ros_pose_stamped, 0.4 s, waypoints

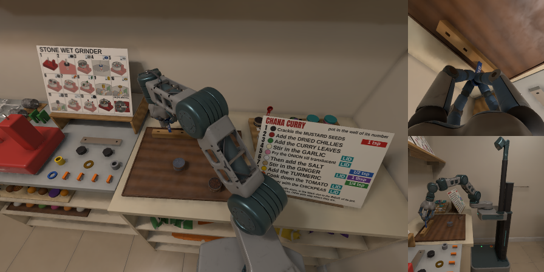R 626 394 980, 28 0 -96, 1 100 0, 17, tips 0 -17 156, 7 0 156, 0 20 156, -18 0 157. Base. Head 5 48. Camera 19 171 1567, 67 6 -74, 9 -100 0
pose: {position: {x: 0.6257, y: 0.3939, z: 0.9805}, orientation: {x: 0.007, y: 0.990, z: 0.001, w: 0.143}}
gripper: {position: 0.0173}
thumb: {thumb_x: 0.0000, thumb_y: -0.0167, thumb_z: 0.1562}
index: {index_x: 0.0074, index_y: 0.0000, index_z: 0.1561}
middle: {middle_x: 0.0000, middle_y: 0.0196, middle_z: 0.1563}
ring: {ring_x: -0.0180, ring_y: 0.0000, ring_z: 0.1569}
base: {forward: 0.0000, left: 0.0000, turn_left: 0.000}
head: {pan: 0.089, tilt: 0.837}

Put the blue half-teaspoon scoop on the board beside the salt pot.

pose: {position: {x: 0.6384, y: 0.3650, z: 1.0105}, orientation: {x: 0.006, y: 0.990, z: 0.000, w: 0.143}}
gripper: {position: 0.0027}
thumb: {thumb_x: 0.0000, thumb_y: -0.0028, thumb_z: 0.1484}
index: {index_x: -0.0135, index_y: 0.0000, index_z: 0.1412}
middle: {middle_x: 0.0000, middle_y: -0.0025, middle_z: 0.1442}
ring: {ring_x: 0.0052, ring_y: 0.0000, ring_z: 0.1432}
head: {pan: 0.087, tilt: 0.836}
